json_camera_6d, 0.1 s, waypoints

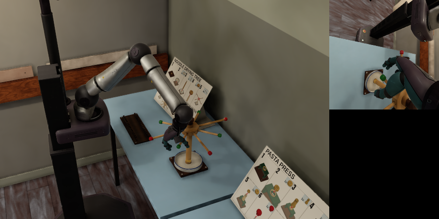R 63 171 1763, 42 61 67, -89 12 44, 75, tips 15 2 124, 24 92 125, 6 91 125, -10 40 66, -22 40 58. Base. Camera 2115, 0 -83 -55
{"arm": {"position": [0.063, 0.171, 1.763], "rotation": [-0.195, 0.780, -0.594, -0.889, 0.116, 0.444], "gripper": 0.075, "thumb": [0.015, 0.002, 0.124], "index": [0.024, 0.092, 0.125], "middle": [0.006, 0.091, 0.125], "ring": [-0.010, 0.040, 0.066], "little": [-0.022, 0.040, 0.058]}, "base": [0.000, 0.000, 0.000]}

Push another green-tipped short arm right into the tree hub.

{"arm": {"position": [0.063, 0.159, 1.756], "rotation": [-0.195, 0.780, -0.594, -0.888, 0.116, 0.444], "gripper": 0.075, "thumb": [0.015, 0.002, 0.124], "index": [0.024, 0.092, 0.126], "middle": [0.006, 0.091, 0.125], "ring": [-0.010, 0.041, 0.066], "little": [-0.021, 0.039, 0.059]}, "base": [-0.001, -0.001, 0.000]}
